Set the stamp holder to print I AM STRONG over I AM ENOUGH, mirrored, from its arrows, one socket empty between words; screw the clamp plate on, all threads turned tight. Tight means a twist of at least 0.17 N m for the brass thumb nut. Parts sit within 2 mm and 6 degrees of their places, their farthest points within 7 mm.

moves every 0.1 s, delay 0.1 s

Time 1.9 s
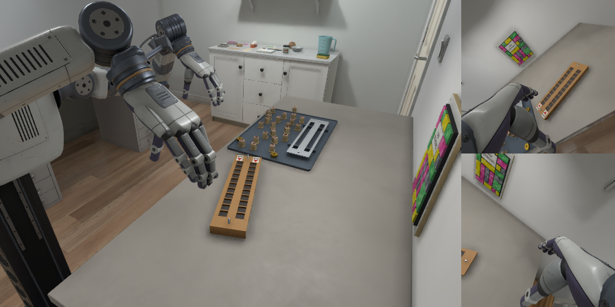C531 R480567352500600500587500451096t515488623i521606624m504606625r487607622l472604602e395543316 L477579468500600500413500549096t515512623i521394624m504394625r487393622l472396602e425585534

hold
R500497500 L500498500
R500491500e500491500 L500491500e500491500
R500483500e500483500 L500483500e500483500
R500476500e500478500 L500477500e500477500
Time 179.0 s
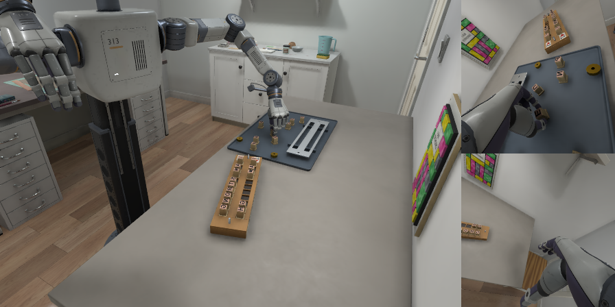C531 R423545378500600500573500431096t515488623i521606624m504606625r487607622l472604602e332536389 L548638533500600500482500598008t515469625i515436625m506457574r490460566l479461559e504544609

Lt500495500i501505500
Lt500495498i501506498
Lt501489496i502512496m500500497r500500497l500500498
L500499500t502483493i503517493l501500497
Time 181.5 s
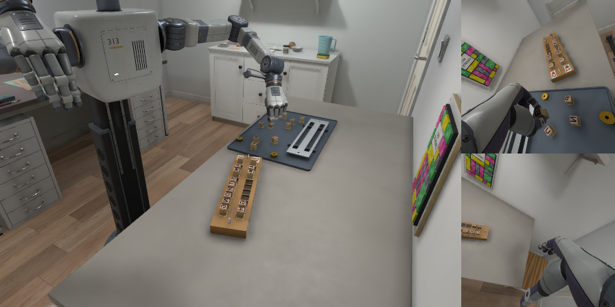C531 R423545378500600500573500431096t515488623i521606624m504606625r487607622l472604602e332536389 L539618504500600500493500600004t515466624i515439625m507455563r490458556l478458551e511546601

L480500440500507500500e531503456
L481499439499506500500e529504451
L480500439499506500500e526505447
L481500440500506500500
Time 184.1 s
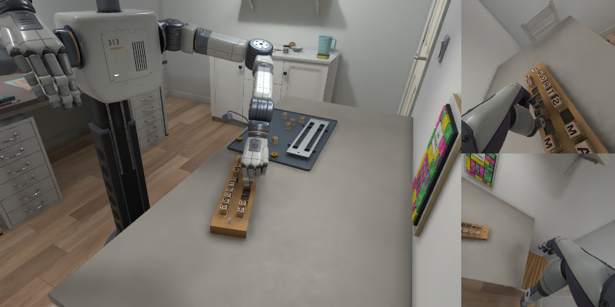C531 R423545378500600500573500431096t515488623i521606624m504606625r487607622l472604602e332537388 L515633432500600500521500598004t515466624i515439625m507455563r490458556l478458551e528559533

L500501500
hold
hold
Lt501488497i502512497
Lt500497499i500503499
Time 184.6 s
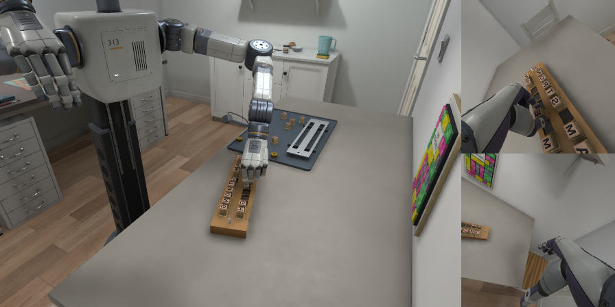C531 R423545378500600500573500431096t515488623i521606624m504606625r487607622l472604602e332537388 L515634432500600500521500598005t515467624i515439625m507455563r490458556l478458551e528559532

Lt500501500i500499500
L500501500t500503500i500497500
Lt500506500i500495500m500500501
Lt500507500i500494500m500500502r500502503l500501501
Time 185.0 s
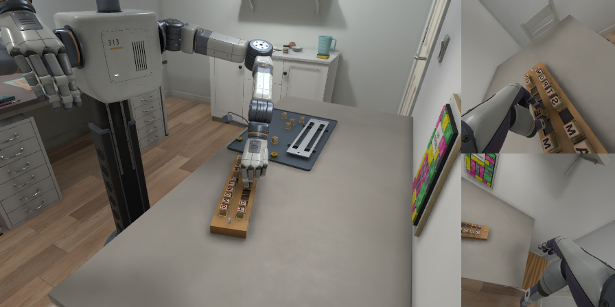C531 R423545378500600500573500431096t515488623i521606624m504606625r487607622l472604602e332537388 L515634432500600500521500598010t515470624i515435625m507455563r490458556l478458551e528559532

Lt500505500i500497500m500502507r500502506l501502505
Lt500502500m500502508r500501505l501501504
L500497500m500501507r500500503l500501503
L500488500m499499504r500500502l500501504
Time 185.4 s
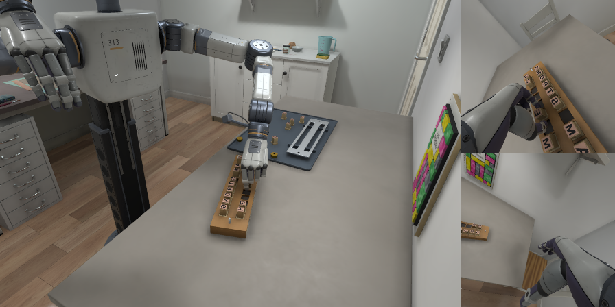C531 R423545378500600500573500431096t515488623i521606624m504606625r487607622l472604602e332537388 L515634432500600500521500598015t515475624i515432625m507457571r490459561l478460555e528559533

L500478503500502500500m499500502r500500502
L502470510500507500500m500499502r500500502l501500503e504484513
L504469522500513500500r500500502
L506478538500523500500r500500502
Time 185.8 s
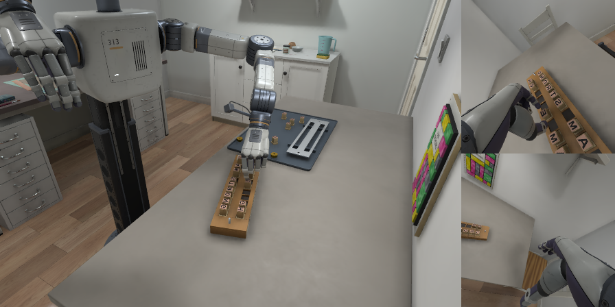C531 R423545378500600500573500431096t515488623i521606624m504606625r487607622l472604602e332536389 L516622437500600500530500595016t515475624i515432625m506456574r490459564l479461559e529554538

L508489552500532500500r500500502l500500501
L510496560500537500500
L510499564500540501500
L510500564501540501500e497500529
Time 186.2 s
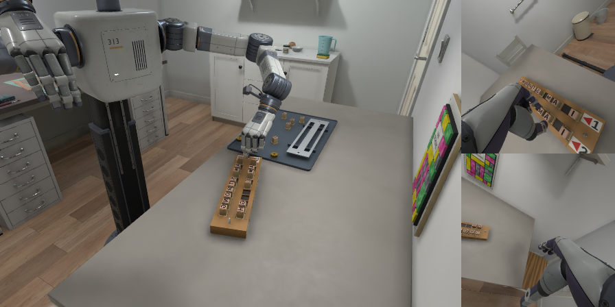C531 R423545378500600500573500431096t515488623i521606624m504606625r487607622l472604602e332536389 L520619461501600499573500568016t515475624i515432625m507456574r490460566l478461560e529556554

L510501566501540501500e498495523
L510501564501540500500
L510501565501540500500
L510501565501540500500
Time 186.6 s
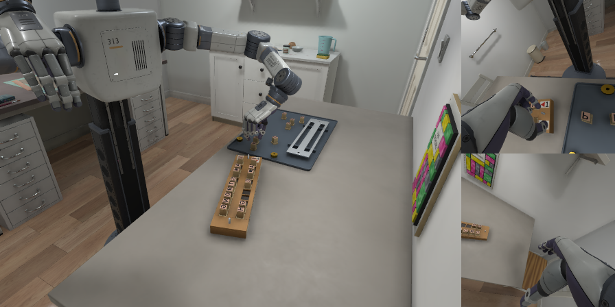C531 R423545378500600500573500431096t515488623i521606624m504606625r487607622l472604602e332536389 L524619488501600499599500516016t515475624i515432625m507456574r490459566l478461560e528554565

L510503563501539500500
L509508557502535500500
L507515547502529500500
L505522530502519500500e498501506
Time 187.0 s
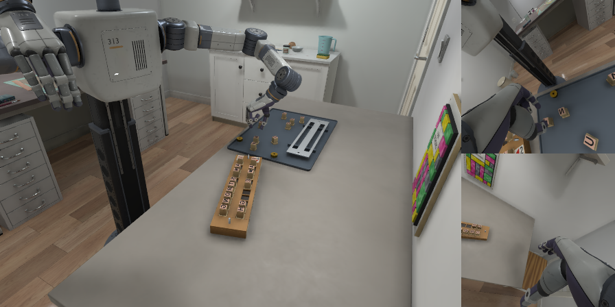C531 R423545378500600500573500431096t515488623i521606624m504606625r487607622l472604602e332536389 L527622512500600499594500466016t515475624i515432625m507456574r490459566l478461560e526554574

L503525515501510500500
L502519505
L500511502501501500500
L500504501
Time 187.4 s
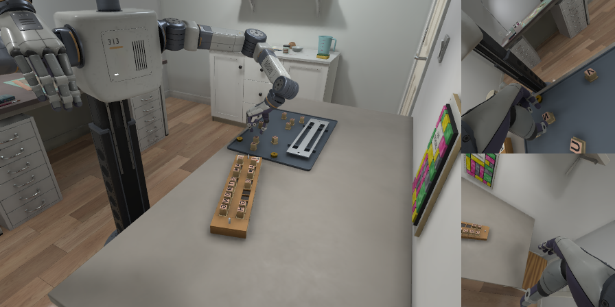C531 R423545378500600500573500431096t515488623i521606624m504606625r487607622l472604602e332536389 L528630516500600500590500457016t515475624i515432625m507456574r490459566l478461560e526555573

hold
hold
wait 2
L500505499
L500511498
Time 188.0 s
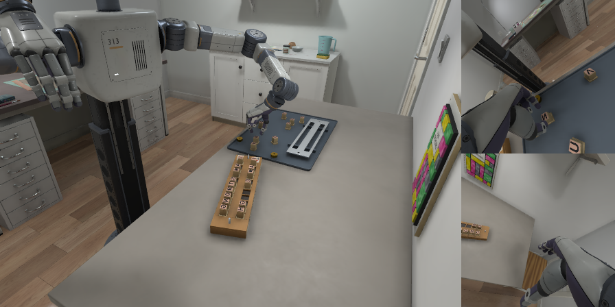C531 R423545378500600500573500431096t515488623i521606624m504606625r487607622l472604602e332536389 L528630516500600500591500457016t515475624i515432625m507456574r490459566l478461560e526555573

L500515499
L500515500
L500512500
L500509500
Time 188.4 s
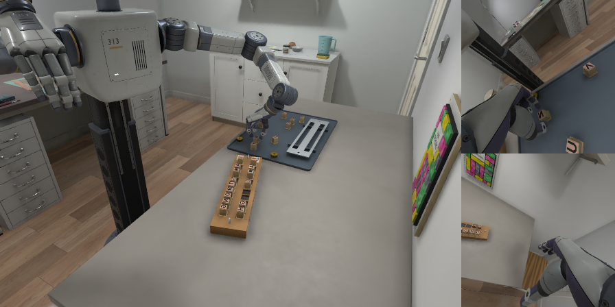C531 R423545378500600500573500431096t515488623i521606624m504606625r487607622l472604602e332536389 L528636516500600500591500458016t515475624i515432625m507456574r490459566l478461560e526558571

L500505500
L500502500
hold
Lt500495500i500504500
hold
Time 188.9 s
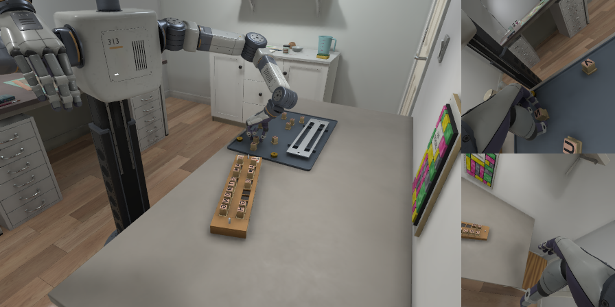C531 R423545378500600500573500431096t515488623i521606624m504606625r487607622l472604602e332536389 L528638516500600500591500458016t515475624i515432625m507456574r490459566l478461560e526558571

Li500504500
Lt500496500i500504500
Li500504500
Lt500496500i500505500
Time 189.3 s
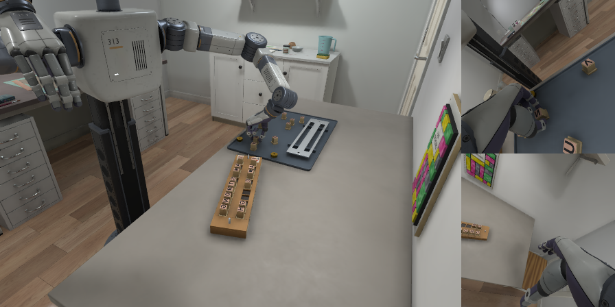C531 R423545378500600500573500431096t515488623i521606624m504606625r487607622l472604602e332536389 L528638516500600500591500458008t515469624i516437625m507456574r490459566l478461560e526558571

Lt500498499i500503499
Lt501491497i501508497m500500498r500500498l500500498
Lt501485495i502514495m500500497r500500497l501500497
Lt502484495i503515495m500500497r500500497
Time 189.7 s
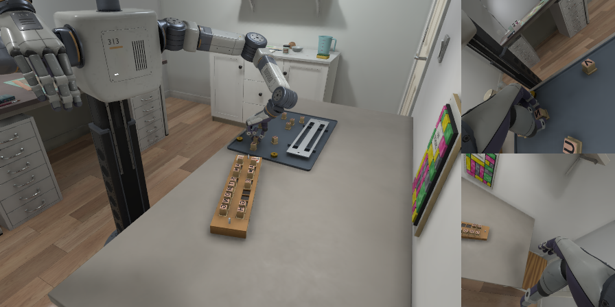C531 R423545378500600500573500431096t515488623i521606624m504606625r487607622l472604602e332536389 L528638516500600500591500458005t515468624i515439625m507456573r490459564l479461558e526558571

L500497500i503516495m500500497r500500497l501499497
L500491500t501484495m500500497r500500497
L500485500m500500497r500500497l500500498
L500481500m500500497r500500497l500500498
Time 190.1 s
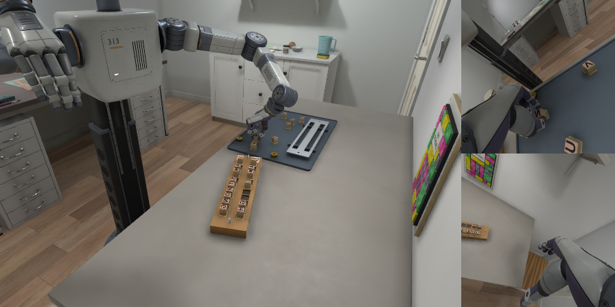C531 R423545378500600500573500431096t515488623i521606624m504606625r487607622l472604602e332536389 L528635516500600500591500458005t515467624i516440625m507456569r490460561l479460555e526557572

L500483500500499500500
L500491500t503484495m500500497r500499497l500499498
hold
L500500500m500500497l500499498
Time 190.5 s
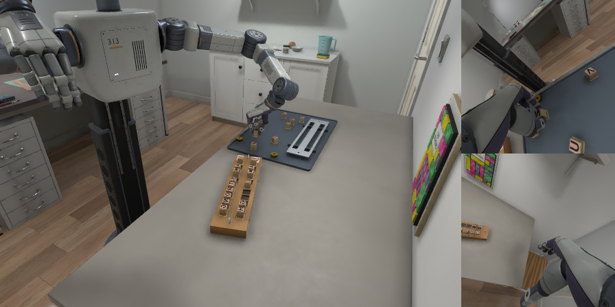C531 R423545378500600500573500431096t515488623i521606624m504606625r487607622l472604602e332536389 L528630516500600500591500458005t515467624i516440625m507456565r490459557l479459553e526556573

Lm500500497r499499499
hold
hold
L500490500m500499500r500499499l500499499
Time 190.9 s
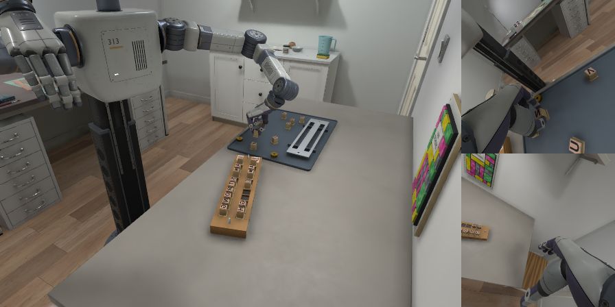C531 R423545378500600500573500431096t515488623i521606624m504606625r487607622l472604602e332536389 L528630516500600500591500458005t515467624i516440625m507456563r490458556l478459551e526556573

L500480498500498500500e500490504
L499474491500491500500
L497474484500483500500
L496481476500474500500
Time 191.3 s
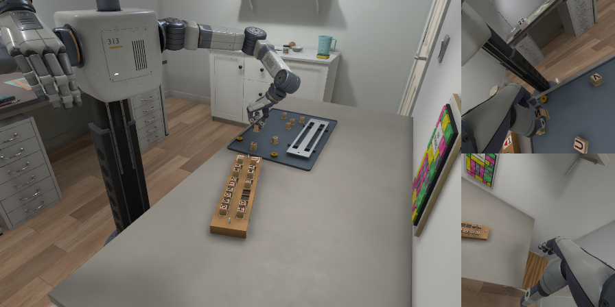C531 R423545378500600500573500431096t515488623i521606624m504606625r487607622l472604602e332536389 L528620512500600500596500470005t515467624i516440625m507455563r490457556l478458551e526552574

L495490470500467500500
L495497466500463500500
L495500464500461500500e500500500
L494500464499461500500e499497504
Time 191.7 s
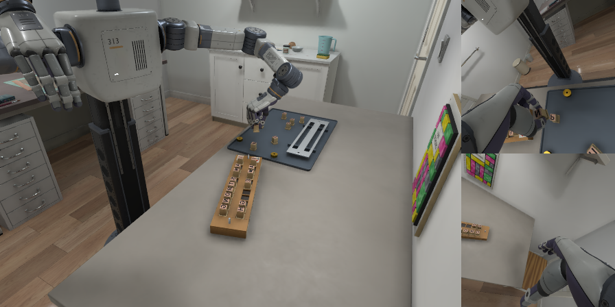C531 R423545378500600500573500431096t515488623i521606624m504606625r487607622l472604602e332536389 L526618498500600501597500522005t515467624i516440625m507455563r490457556l478458550e526553574

L494500465499462500500
L494500465499461500500
L495500465499461500500
L495501465499461500500
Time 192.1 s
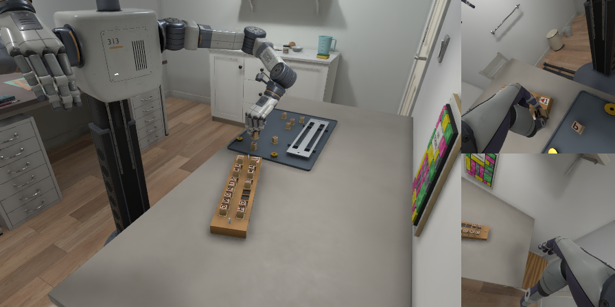C531 R423545378500600500573500431096t515488623i521606624m504606625r487607622l472604602e332536389 L523618483500600501570500571005t515467624i516440625m507455563r490457556l478458550e525552575

L494501465500462499500
L494500466499464499500e504493490
L495500468499466499500e505493487
L495500471499467499500e504501484
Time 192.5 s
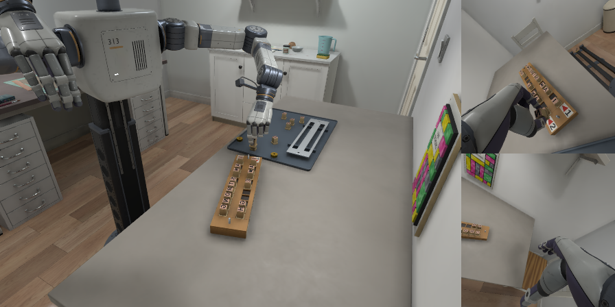C531 R423545378500600500573500431096t515488623i521606624m504606625r487607622l472604602e332536389 L521618469500600501524499597005t515467624i516440625m507455563r490457556l478458550e527550571

L494501471500469500500e504511481
L495501471500469500500e503521477
L496500468499465499500e502526469
L495499465499462499500e502522459
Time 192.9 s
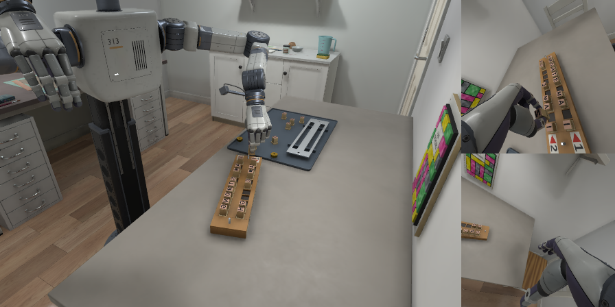C531 R423545378500600500573500431096t515488623i521606624m504606625r487607622l472604602e332536389 L519618457500600501477499597005t515467624i516440625m507455563r490457556l478458550e528558561

L494499464500461500500e501518449
L495500464500460500500e498516442
L495500464500461499500t504484495
L494501464500461499500
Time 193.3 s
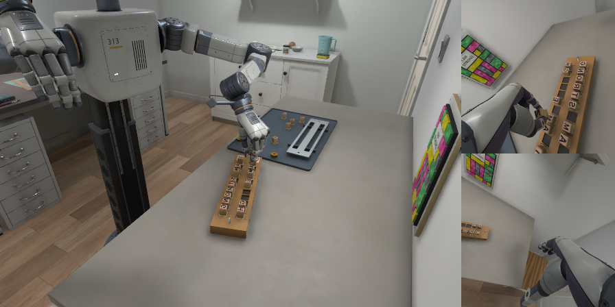C531 R423545378500600500573500431096t515488623i521606624m504606625r487607622l472604602e332536389 L517618441499600499428500569005t516467624i516440625m507455563r490457556l478458550e527565538

L494504466501462499500e483510435
L494508469501464500500e480505439
L496514475501472499500
L497521482501480499500
